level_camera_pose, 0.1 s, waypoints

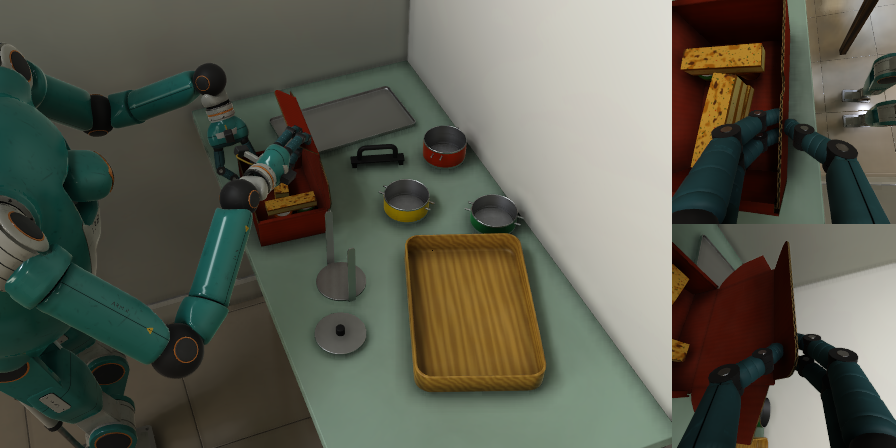R -98 1135 1349, 44 17 88, 24 -97 7, 0, tips 0 -8 145, 12 10 147, -12 4 145. L -238 1315 1432, 26 85 -46, -95 16 -25, 0, tips 0 7 145, 12 -8 147, -12 -7 146. Base. Camera 2151, -2 71 70, 100 2 0
R475784587544517588524403507000t500500500i500500500m500500500 L440829608526585454405516475000t500500500i500500500m500500500 B500500500

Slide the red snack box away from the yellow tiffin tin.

R476786587547499588497400500000t500515493i500479489m500490494 Lt500483491i500516493m500512494
